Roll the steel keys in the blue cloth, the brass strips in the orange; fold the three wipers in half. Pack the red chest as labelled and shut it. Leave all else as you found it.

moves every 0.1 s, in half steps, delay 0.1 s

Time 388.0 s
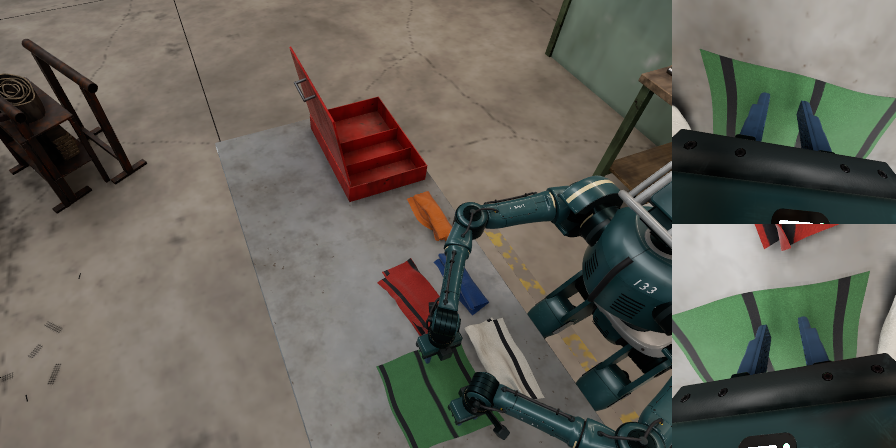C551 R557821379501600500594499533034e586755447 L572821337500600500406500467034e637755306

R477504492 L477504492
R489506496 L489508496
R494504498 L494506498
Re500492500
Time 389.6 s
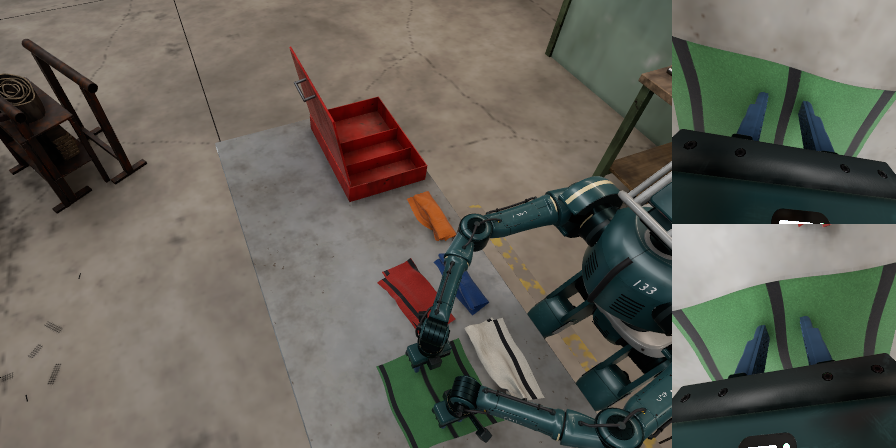C551 R553826375499600499594501533038e587758442 L565826338500600500406500467038e634758311

R500510500 L500510500
R500512500 L500510500e497498503
hold
hold
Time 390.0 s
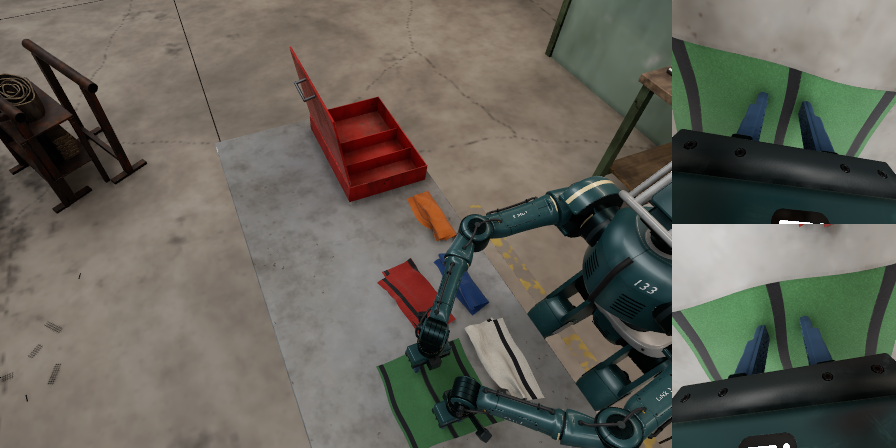C551 R553827376500600499594501533038e587758441 L565827338500600500406500467038e634758312

R500512500499500502497 L500512500500500500497
hold
hold
R500512500502500501500
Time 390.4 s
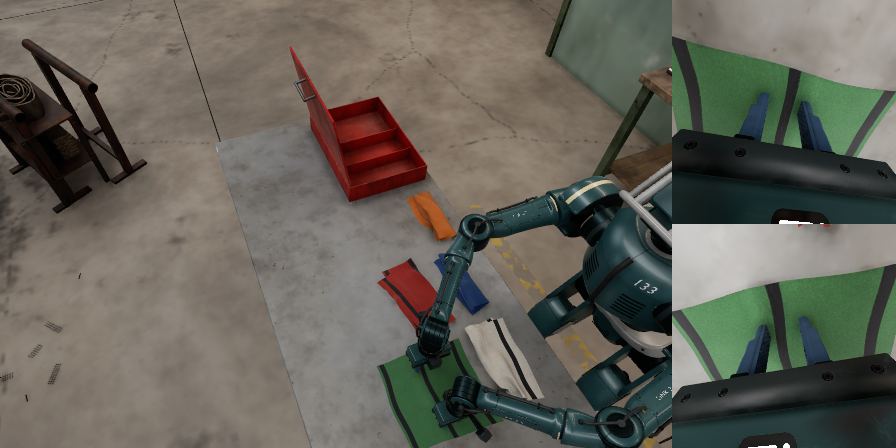C551 R553827375499600499594501533035e587758442 L565827338500600500406500467036e634758312

L498512499501500498497
R497512501500500500497
hold
R497512501
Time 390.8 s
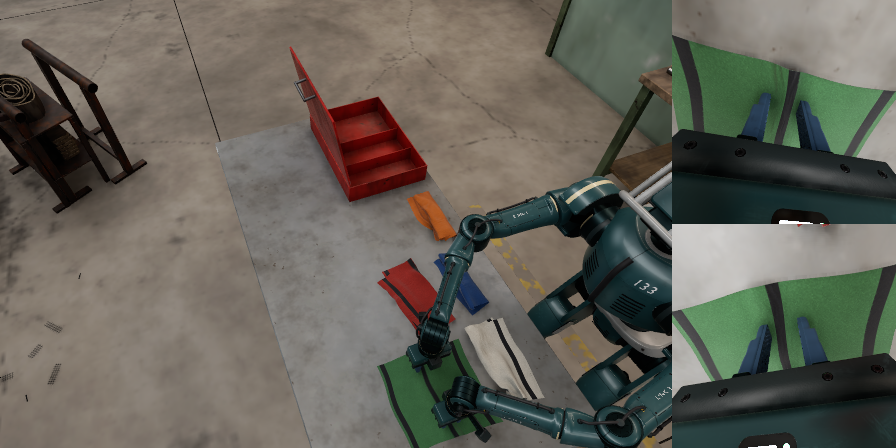C551 R553827376499600499594501533033e587758442 L565827338500600500406500467033e633758312

R497512501499500502497 L501512498500500500497
hold
R497512501502500501497 L501512498501500498497
hold
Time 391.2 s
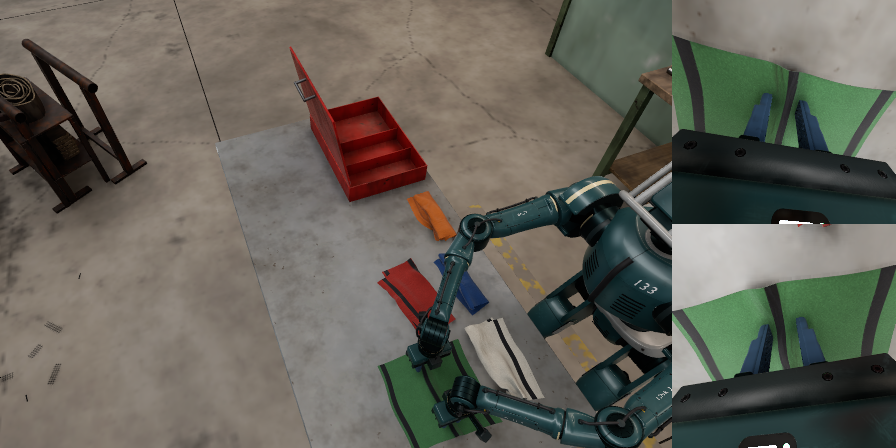C551 R553827376499600499594501533027e587758442 L565827338500600500406500467027e633758312

R498512499500500500497 L500512500500500500497
hold
R499512502499500502497 L503512499501500498497
hold
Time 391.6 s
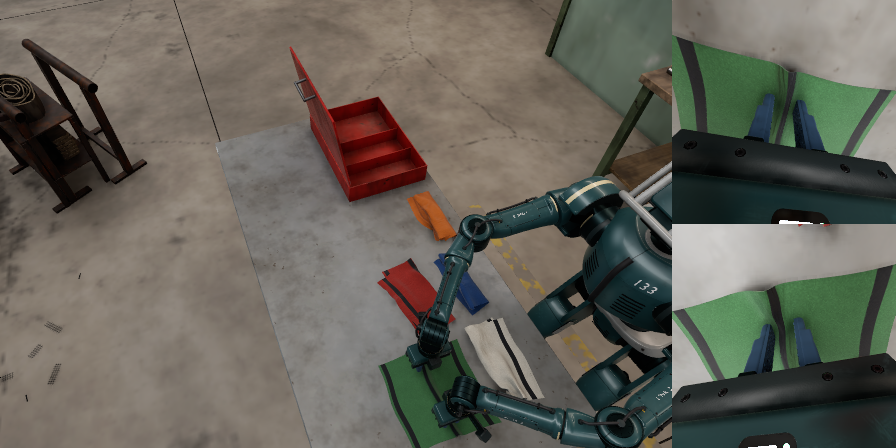C551 R553827375499600499594501533021e587758442 L565827338500600500406500467021e633758312

hold
hold
R497512501503500499494 L500510500500500500494
R497512501503500499490
